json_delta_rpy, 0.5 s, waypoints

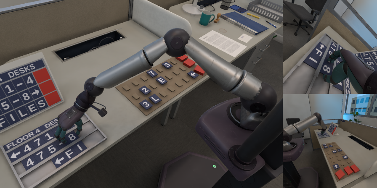R 374 612 24, -3 13 -99, -22 97 13, 49, tips 15 14 124, 24 78 125, 7 78 125, -10 42 59, -21 41 53. Base. Camera -141 657 794, 56 -41 -72, -49 -86 10

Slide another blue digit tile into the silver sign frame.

{"arm": {"position": {"x": -0.6, "y": -11.2, "z": 15.0}, "rotation": {"roll": -0.1, "pitch": 0.2, "yaw": 0.1}, "grip": 0.49, "thumb": {"thumb_x": 0.0, "thumb_y": 1.8, "thumb_z": 0.0}, "index": {"index_x": 0.0, "index_y": 0.2, "index_z": 0.0}, "middle": {"middle_x": 0.0, "middle_y": 0.1, "middle_z": 0.0}, "ring": {"ring_x": -0.2, "ring_y": 0.0, "ring_z": -0.7}, "little": {"little_x": 0.4, "little_y": 0.0, "little_z": 0.1}}, "base": {"forward": -0.1, "left": -0.1, "turn_left": 0.0}}
